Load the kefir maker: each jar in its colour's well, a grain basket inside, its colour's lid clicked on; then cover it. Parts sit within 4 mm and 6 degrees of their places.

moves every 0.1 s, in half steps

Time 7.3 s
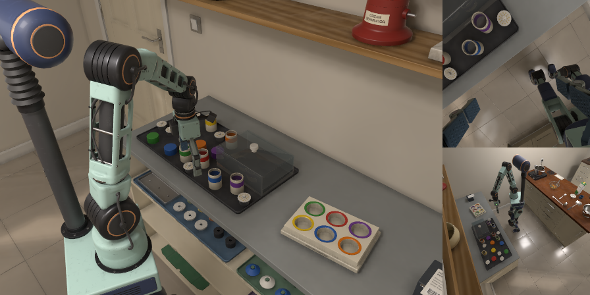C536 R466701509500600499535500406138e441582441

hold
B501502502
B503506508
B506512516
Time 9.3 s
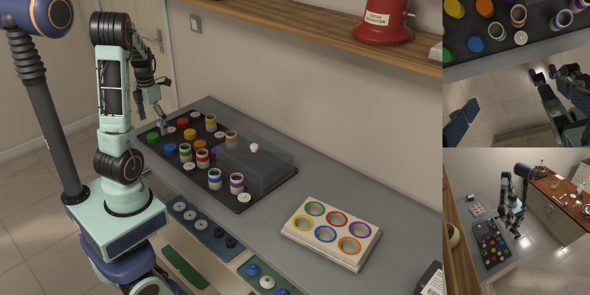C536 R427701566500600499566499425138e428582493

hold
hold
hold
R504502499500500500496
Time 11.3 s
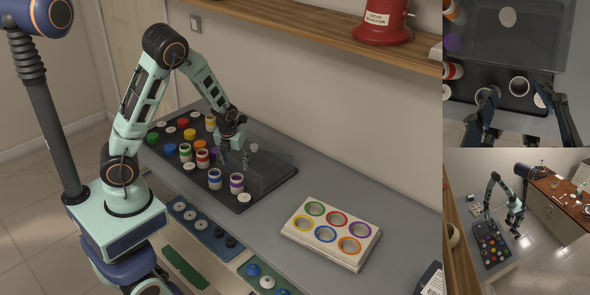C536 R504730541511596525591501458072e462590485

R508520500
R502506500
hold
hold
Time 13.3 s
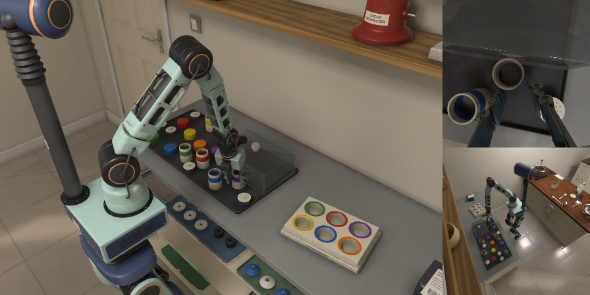C536 R503751541511596525591500458044e476603496

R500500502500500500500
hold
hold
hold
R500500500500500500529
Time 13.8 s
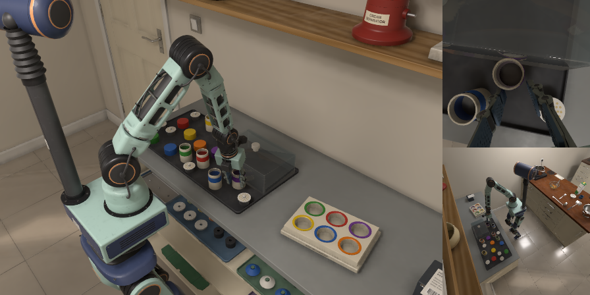C536 R503751541511596525591500459043e476603496

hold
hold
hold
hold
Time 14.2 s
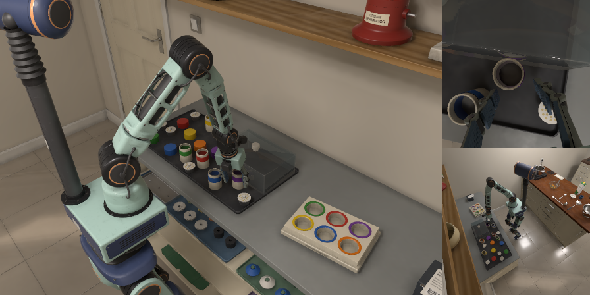C536 R503751541511596525591500459072e476603496

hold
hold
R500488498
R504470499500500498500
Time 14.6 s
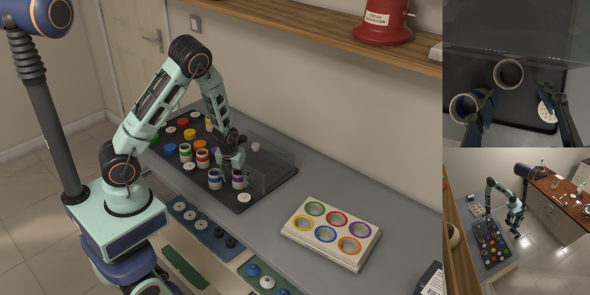C536 R503749541511596525591500459072e476602495

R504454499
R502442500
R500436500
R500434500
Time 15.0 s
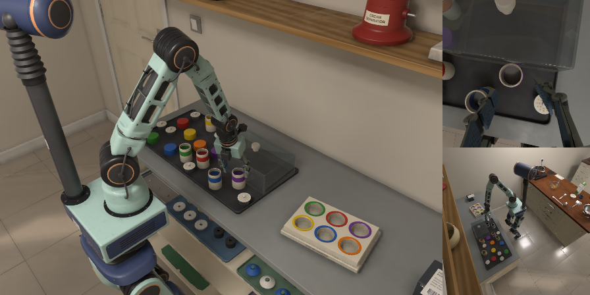C536 R504736541512596525591500458072e468595489

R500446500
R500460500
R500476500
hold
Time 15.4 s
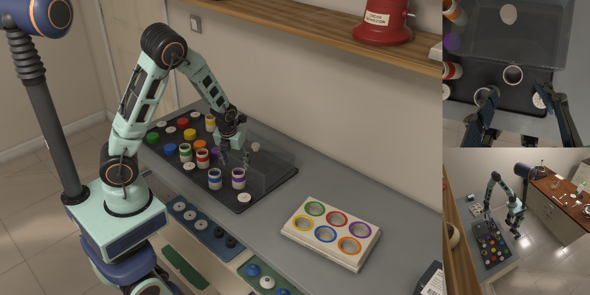C536 R504728541512596525591500458072e461590485

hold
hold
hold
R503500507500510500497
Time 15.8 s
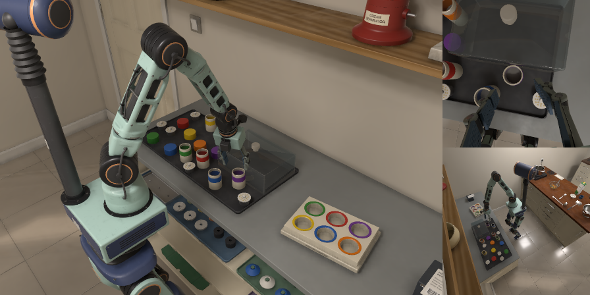C536 R504729541512596525591500458072e462590485

R503502515500520500495
R505502525500530500500
R506504530500540500497
R506512530500542500500
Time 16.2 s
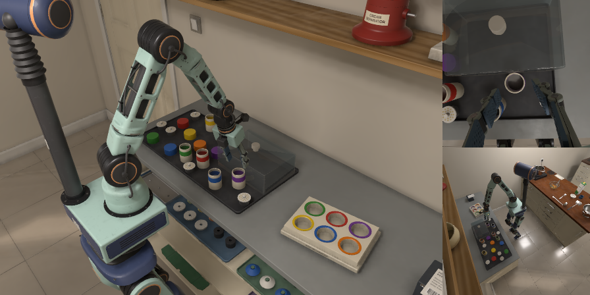C536 R505729547517596521577500436064e458590493

R505522525500536500500
R501536515500520500500
R501544504
R500546500
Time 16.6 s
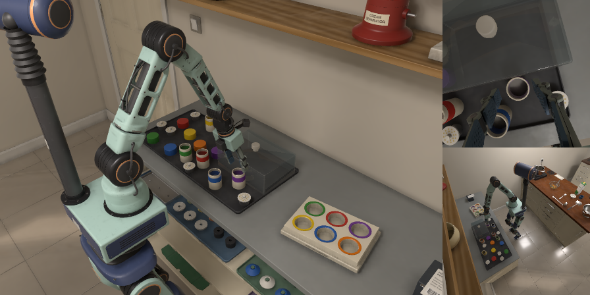C536 R506736549520596519568500427064e458594504

R500546500
R500544500
R500544500
R500540500
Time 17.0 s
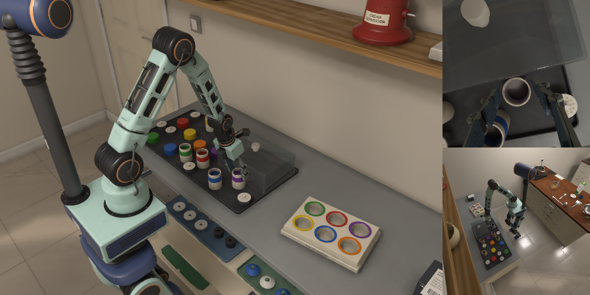C536 R506748549520596519568500427064e464600510

R500534500500500500479
R498518500
hold
R498500498
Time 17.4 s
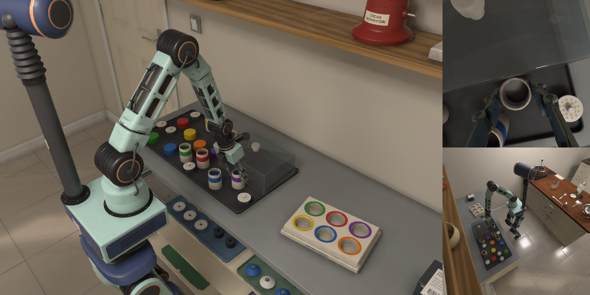C536 R506751549520596519568500427053e466603512

hold
hold
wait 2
R500480500
R500456500
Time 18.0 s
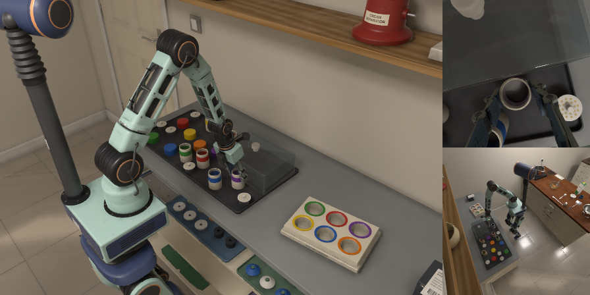C536 R505751549520596518568500427053e465602511

R502432500
R500420500
R500414500
R502412500
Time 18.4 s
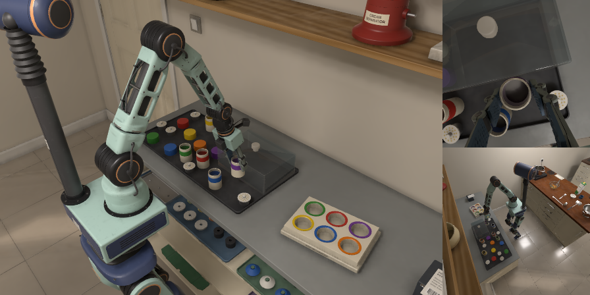C536 R506733549520596519568500427053e457592502

R509414496500502500500
R521420486500504500500
R550446465500510500500
R580474445500514500500
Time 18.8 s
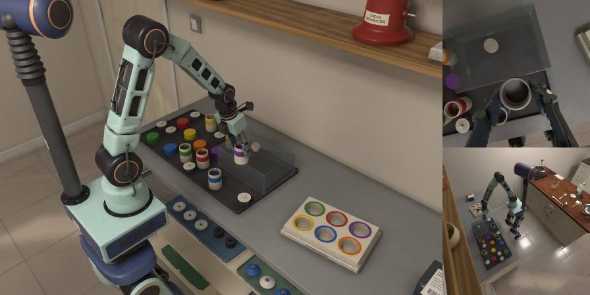C536 R511717545521596518565500424053e450587493

R595498435500518500500
R597510432500518498500
R598514430500518498500
R598514430500518498500
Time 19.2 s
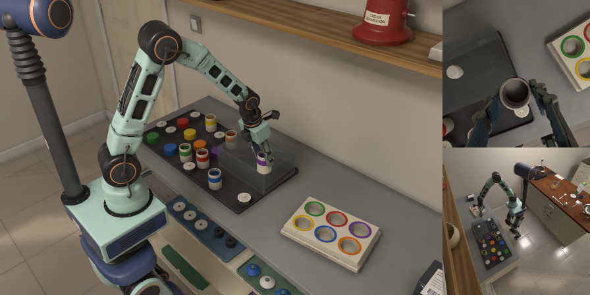C536 R532718530522596515555500416053e460590489

R598516430500518498500
R597516432500520498500
R595516431498520498500
R596516429498518498500
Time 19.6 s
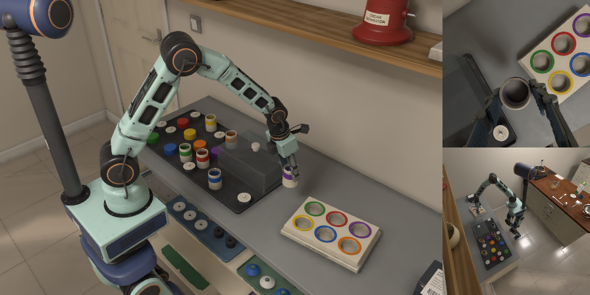C536 R553722515524596511542500409053e472597486

R595518431500518498500
R598518430500518498500
R598518430500518498500
R595518431500518498500
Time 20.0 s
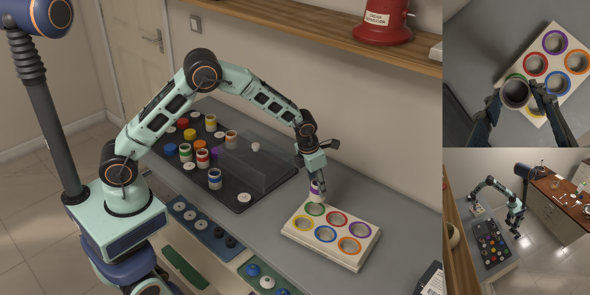C536 R574726499525596508529500404053e486608482

R596520429500518498500
R595520431498518498500
R590518436498518498500
R583516443501516496500
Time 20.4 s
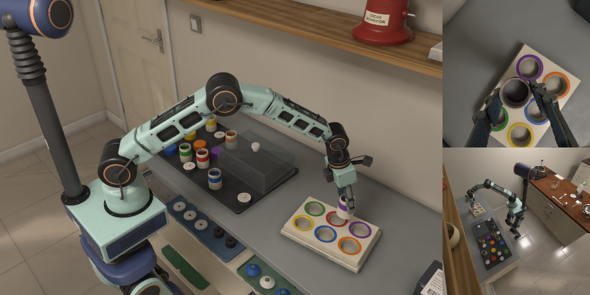C536 R595731484526597504516500401053e498624478

R564512456501512496500
R540506471500508498500
R519500487
hold
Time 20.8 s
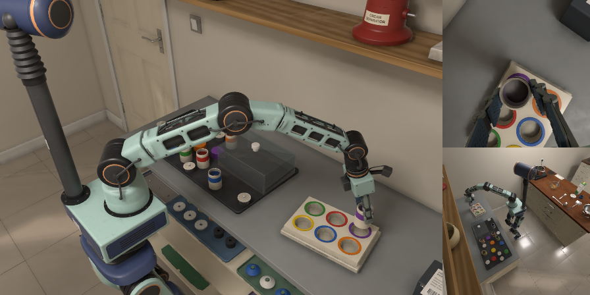C536 R605733477527596503509500400053e504635475

hold
hold
R500518502
R497538504
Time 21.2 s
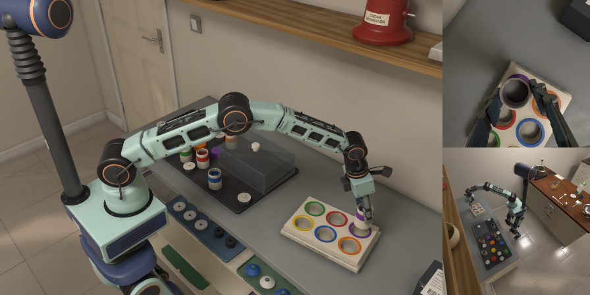C536 R605734477527596503509500400053e504635475

R497546504
R500542502
R500538502
R500534500
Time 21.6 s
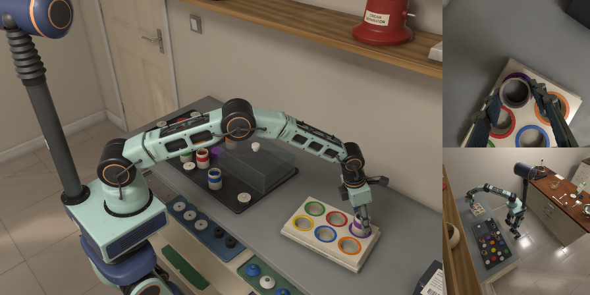C536 R605744477527596503509500400053e506640476

R498520500
hold
R500500500
hold
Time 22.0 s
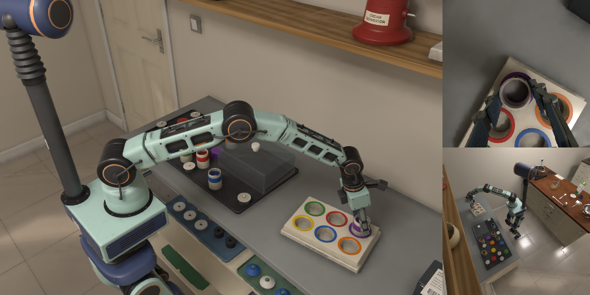C536 R605747477527596503509500400053e506641476

R500502500500500500512
hold
hold
hold
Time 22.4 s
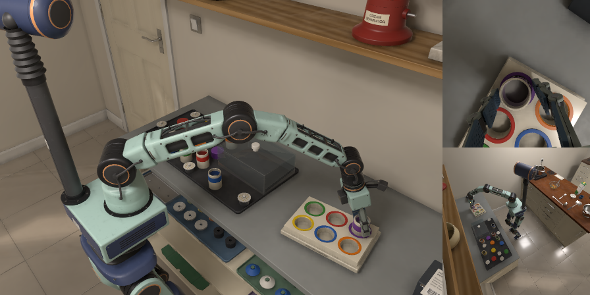C536 R605747477527596503509500400065e506642476

hold
hold
R500476500
R500452500
R498428502
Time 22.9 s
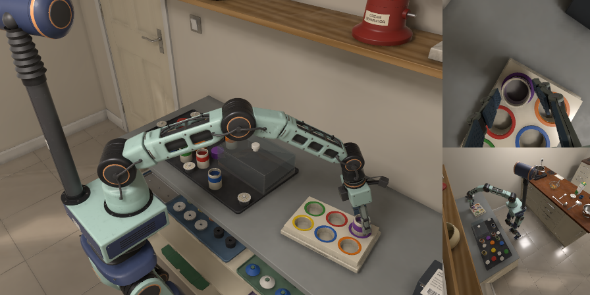C536 R605741477527596503509500400065e505638476

R494418509
R480418531
R459430553500500500500
R442458578500500498500
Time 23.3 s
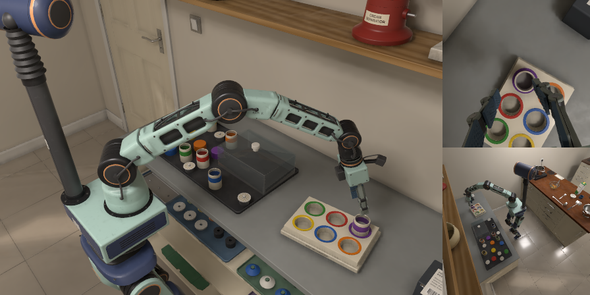C536 R601726482528596503510500400065e499625479

R429484592500500498500
R423496599
R423498601500500498503
R423498601
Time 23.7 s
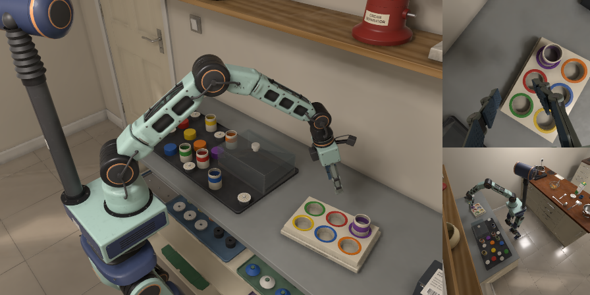C536 R584722505530595503509500400065e487612491

R423498599500500498500
R425500599
R425500599500500500500
R423498601500500498500
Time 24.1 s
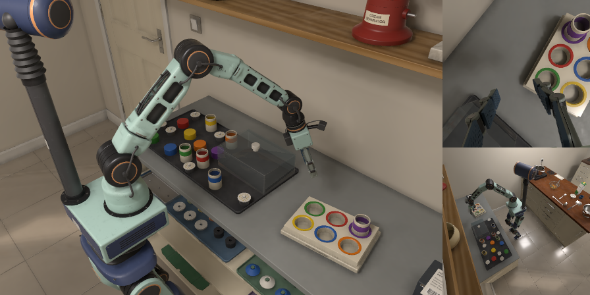C536 R567722527532595503509501400068e476605503

R423498601
R421498600500500498500
R425500599
R425500599498500498500
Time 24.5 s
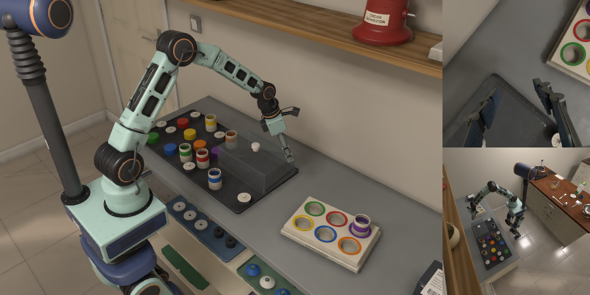C536 R550721549534594504509501400068e464603515

R423500601
R423500601500498498500
R425500599500500498503
R423502599500500498500
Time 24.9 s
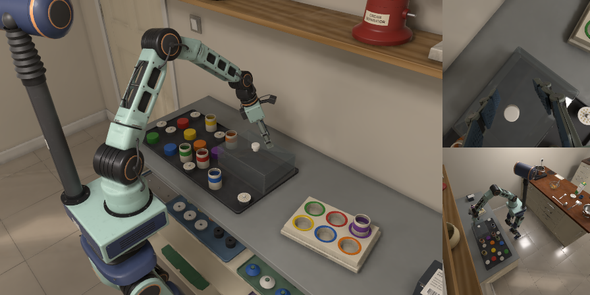C536 R534721572536593503509500400068e451605527

R421504600
R423506601501500496500
R425510599
R423518597500500498500
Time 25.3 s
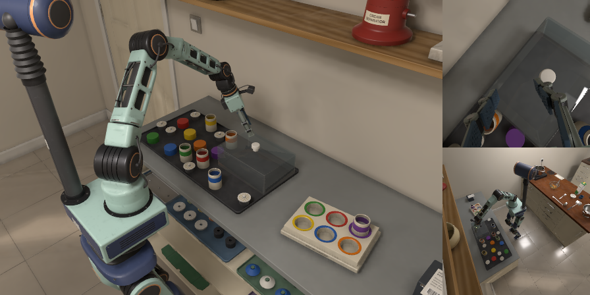C536 R517723594538592503509500400071e440611537

R425522597500500498500
R431526592
R437530581502498498500
R459536553
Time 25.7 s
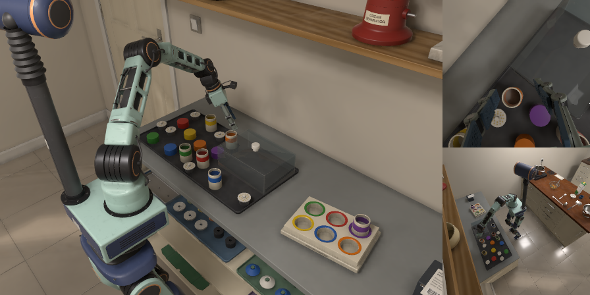C536 R502728614540592503509499400071e432621547

R480538527
R496524507
hold
R500498500500500498500
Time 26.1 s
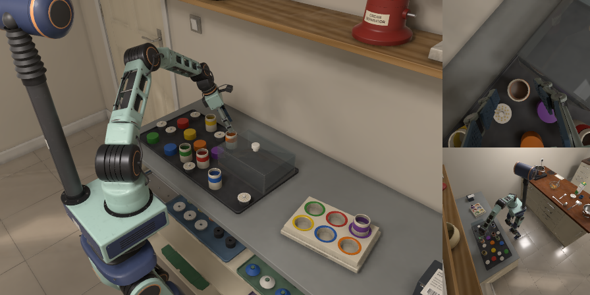C536 R499734618540592504509500400071e431626550

R500500500
R500502500500500500500
hold
hold
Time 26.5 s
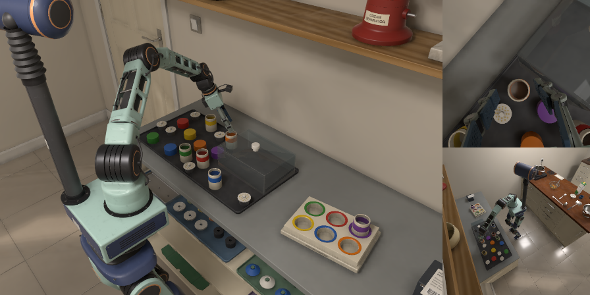C536 R500734618540591504509500400071e431626550

R502522500
R504544499
R504556499
R500556500
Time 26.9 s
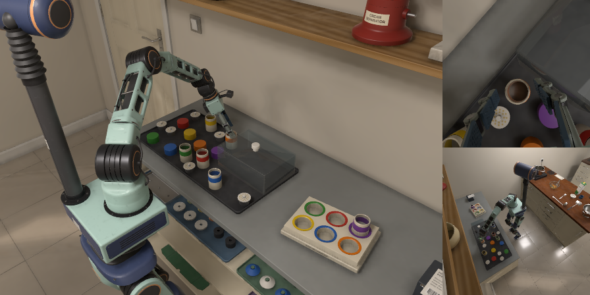C536 R500742617540591503509500400071e432630552

R500552502
R500544500
R500524500
hold
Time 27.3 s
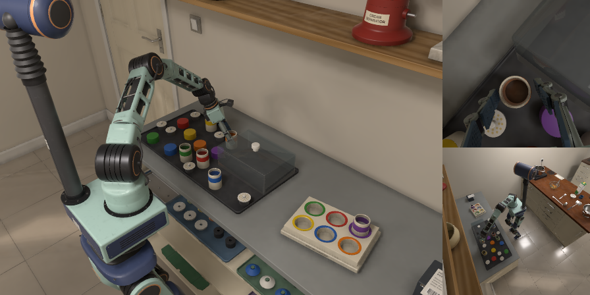C536 R500751618541591503509500400071e432636555

hold
R500500500500500500472
hold
hold
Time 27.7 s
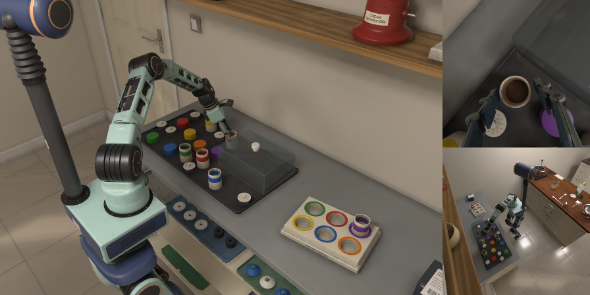C536 R500751618541591504509500400063e432636555

hold
hold
hold
hold
hold
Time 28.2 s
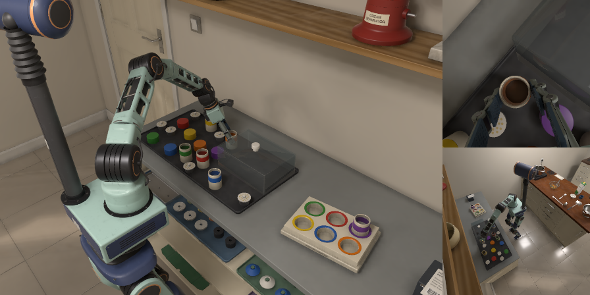C536 R500751618541591503509500400053e432636555

R500478500
R500452500
R500426498
R503414496
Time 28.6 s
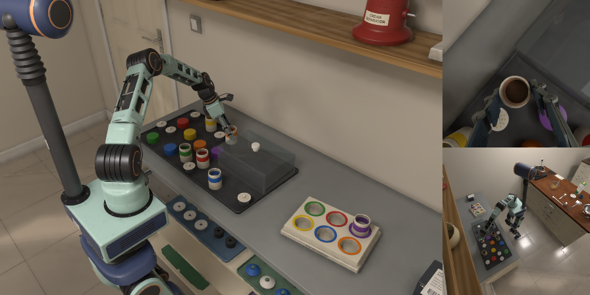C536 R500741617541591504509500400053e431630552

R506406489
R515404476
R527408458
R537416438500502500500
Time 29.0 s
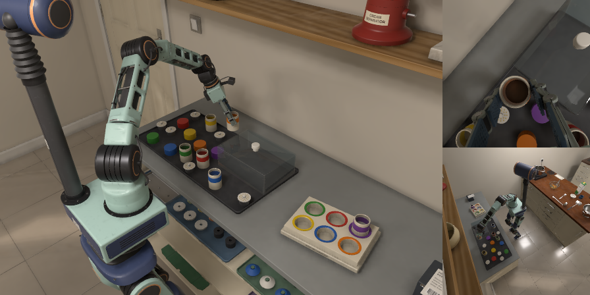C536 R503721612540591504509500400053e432616544

R549428418
R558444404498504500500
R562466396
R564486395498504500500
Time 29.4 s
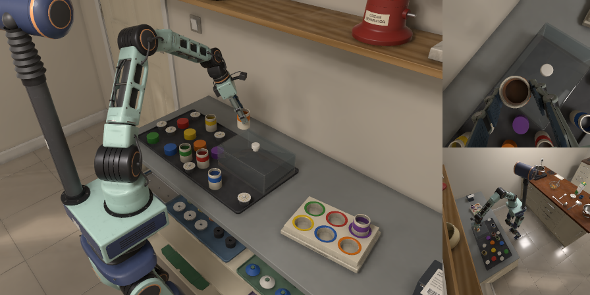C536 R515709592541591503508500400053e435603531

R567504391
R564516393500504500500
R565522391
R562520394500502500500
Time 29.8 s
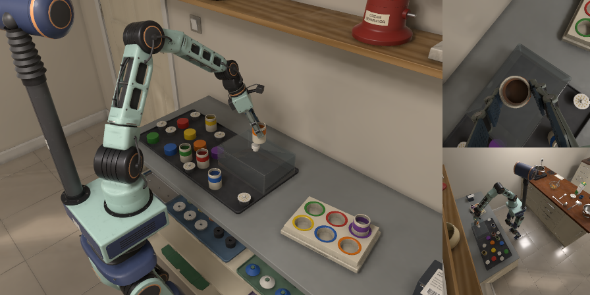C536 R529712568541591503505501400053e442598522

R565520391498504500500
R564518393
R564520395500502500500
R564520393500502500500
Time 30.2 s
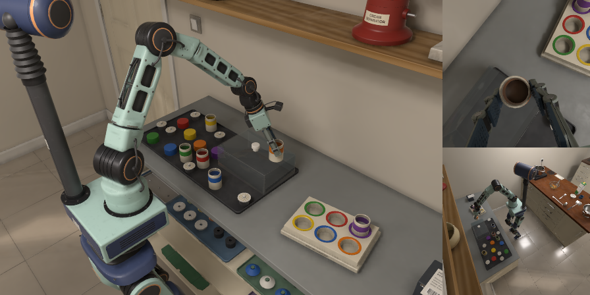C536 R543716544541591502503500400053e453597514

R564520393500504500500
R562518394
R562520392500502500500
R565520391500502500500
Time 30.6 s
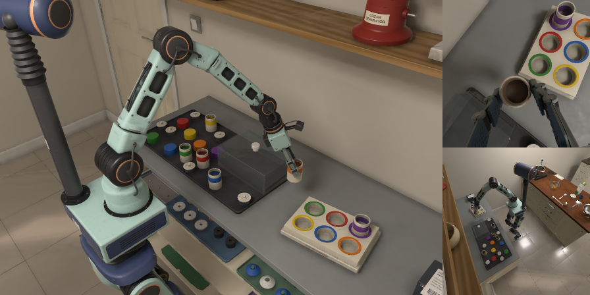C536 R557721520540592501501500400053e466598503

R564520395500504500500
R564520393
R564520393498502498500
R563520390500504498500
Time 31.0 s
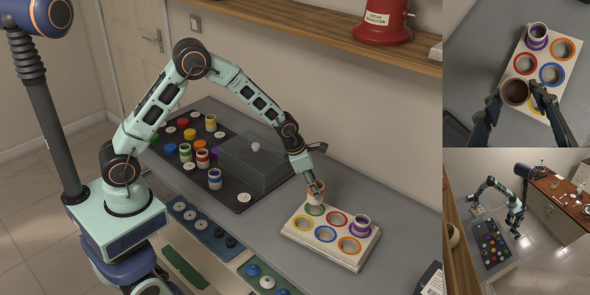C536 R571726496540592500500500400053e478603490

R564520393
R564522395500502498500
R559524398
R553520409500502498500
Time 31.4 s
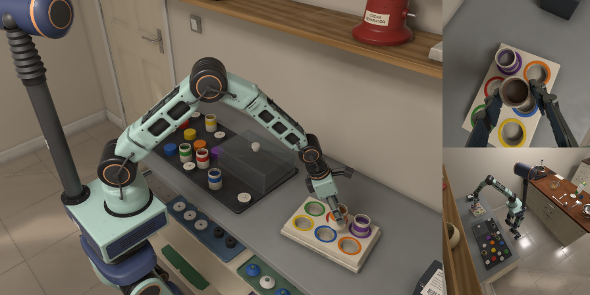C536 R584732472540592499498500400053e489611474

R541514429
R528510451498502498500
R515504478498502498500
hold
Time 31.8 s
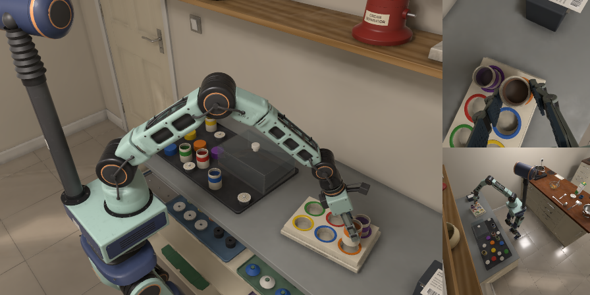C536 R591734461541591499497500400053e493616467

hold
hold
R498516502
R498532500
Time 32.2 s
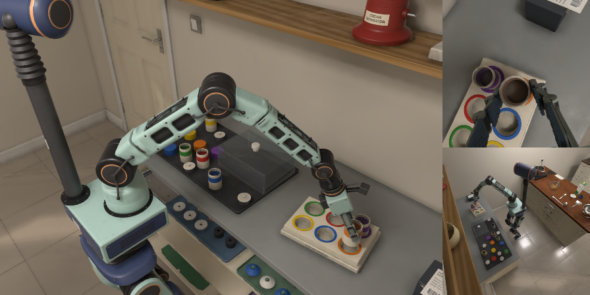C536 R591735461541591498496500400053e494617468

R500540500
R500540500
R500536500
R498530500
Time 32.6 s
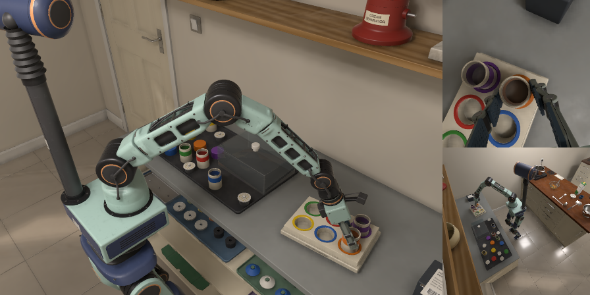C536 R591745461541591498496500400053e497622467

R500516500
hold
hold
R498502500500500500512
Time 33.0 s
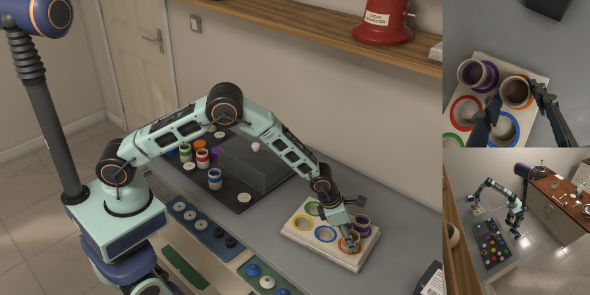C536 R591746461541591498496500400053e498623467

hold
R500502500
hold
hold
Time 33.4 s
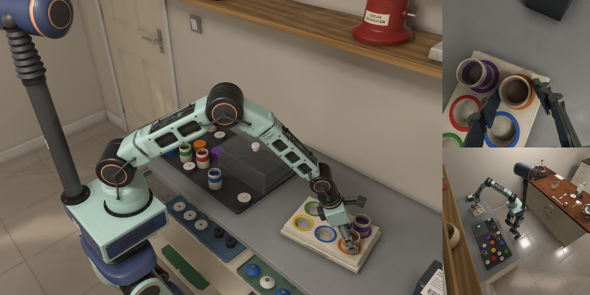C536 R591747461541591498496500400065e498623467

hold
R500478500
R500454500
R498432502
